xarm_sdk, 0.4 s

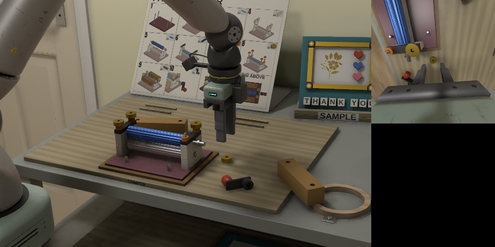R 451 -306 82, 0 1 -100, 100 -1 0, 35. Camera -659 -831 611, 81 45 -38, 47 -88 -5
arm.set_servo_cartesian([451.2, -305.8, 81.5, -180.0, -0.4, 89.5])
arm.set_gripper_position(271)

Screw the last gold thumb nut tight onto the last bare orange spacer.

arm.set_servo_cartesian([451.0, -306.9, 57.9, -179.9, 0.1, 90.0])
